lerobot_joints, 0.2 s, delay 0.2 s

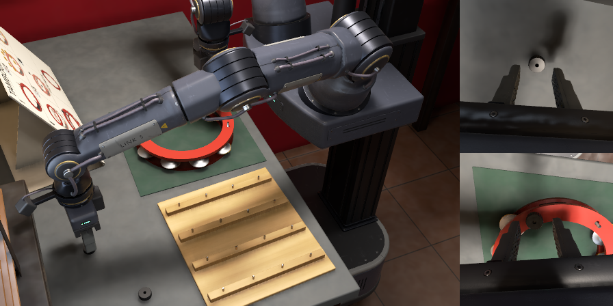R joints -16 44 28 124 -54 45 -104, 300 -6 884, 0 -1 -100, -20 98 -1, 40. L joints 12 72 16 35 -36 75 7, 677 290 847, 0 0 -100, 8 -100 0, 40. Torso joints 528. Camera 681 1041 1766, -27 -66 -70, -93 37 0
{"right_j1.pos": -15.9, "right_j2.pos": 43.8, "right_j3.pos": 27.9, "right_j4.pos": 123.6, "right_j5.pos": -53.7, "right_j6.pos": 44.9, "right_j7.pos": -104.1, "right_grip.pos": 37, "left_j1.pos": 12.5, "left_j2.pos": 71.7, "left_j3.pos": 16.0, "left_j4.pos": 34.6, "left_j5.pos": -36.3, "left_j6.pos": 74.6, "left_j7.pos": 6.9, "left_grip.pos": 37, "t1.pos": 528.1}

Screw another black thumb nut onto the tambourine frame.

{"right_j1.pos": -15.9, "right_j2.pos": 43.8, "right_j3.pos": 27.9, "right_j4.pos": 123.5, "right_j5.pos": -53.7, "right_j6.pos": 45.0, "right_j7.pos": -104.1, "right_grip.pos": 37, "left_j1.pos": 12.7, "left_j2.pos": 72.8, "left_j3.pos": 15.8, "left_j4.pos": 34.0, "left_j5.pos": -36.3, "left_j6.pos": 73.9, "left_j7.pos": 7.2, "left_grip.pos": 37, "t1.pos": 528.1}
